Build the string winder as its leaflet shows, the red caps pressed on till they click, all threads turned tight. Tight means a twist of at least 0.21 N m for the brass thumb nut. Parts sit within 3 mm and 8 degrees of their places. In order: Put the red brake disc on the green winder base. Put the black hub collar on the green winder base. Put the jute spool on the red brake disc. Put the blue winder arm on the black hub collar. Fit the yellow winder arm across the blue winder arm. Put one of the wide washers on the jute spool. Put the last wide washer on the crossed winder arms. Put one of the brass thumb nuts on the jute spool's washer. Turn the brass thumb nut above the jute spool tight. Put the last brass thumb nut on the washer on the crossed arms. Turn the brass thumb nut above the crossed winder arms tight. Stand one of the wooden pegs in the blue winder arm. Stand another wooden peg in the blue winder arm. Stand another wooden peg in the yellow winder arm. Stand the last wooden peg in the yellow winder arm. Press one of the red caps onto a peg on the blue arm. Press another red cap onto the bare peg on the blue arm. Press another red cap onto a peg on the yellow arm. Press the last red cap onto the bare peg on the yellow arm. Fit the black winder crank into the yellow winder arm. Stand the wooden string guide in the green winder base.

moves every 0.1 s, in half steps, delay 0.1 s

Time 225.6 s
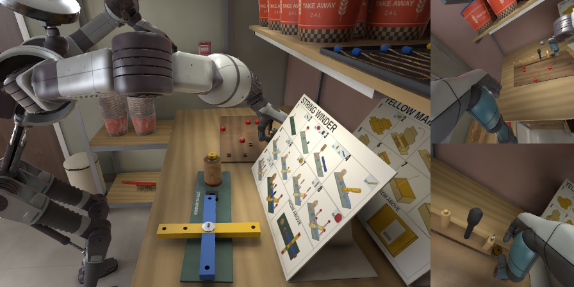C528 R558617465500600500600500491020t524530633i525587635m509555593e468526377 L441550530500600500409500459119t521514652i530370654m506370654e375504627

R502532503
R501528502
R500518500
hold
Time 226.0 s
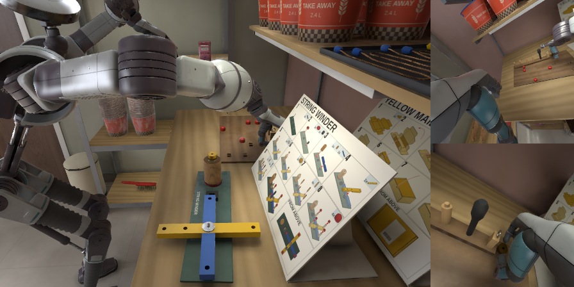C528 R559623466500600500600500491020t524530633i525587635m509555593e470528378 L441550530500600500409500459119t521514652i530370654m506370654e375504627

hold
hold
Rt500503500i500496500
Rt500505500i500495500
